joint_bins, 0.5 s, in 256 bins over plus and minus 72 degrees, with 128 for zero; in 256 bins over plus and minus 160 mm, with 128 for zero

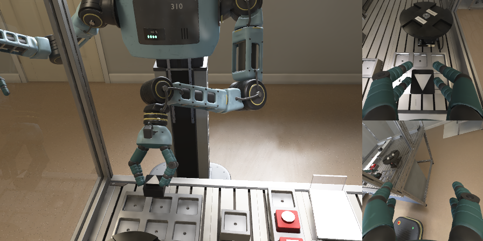R joints -27 43 64 110 96 -86 71, 381 -503 1040, 72 38 -58, 21 -92 -34, 112, tips 19 -66 131, 19 66 131, -19 66 131, -19 -66 131. L joints 33 6 -50 101 -3 -90 140, 550 10 918, 68 0 -73, 0 -100 0, 38, tips 19 27 131, 19 -27 131, -19 -31 132, -19 31 132. Torso joints 697. Camera 1082 181 1501, -79 -13 -59, -12 99 -6

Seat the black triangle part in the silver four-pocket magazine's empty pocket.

128 128 128 128 128 128 128 255 128 128 128 128 128 128 128 128 128 128 128 128 111 161 149 153 147 136 119 86 128 128 128 128 128 128 128 131 127 128 125 127 129
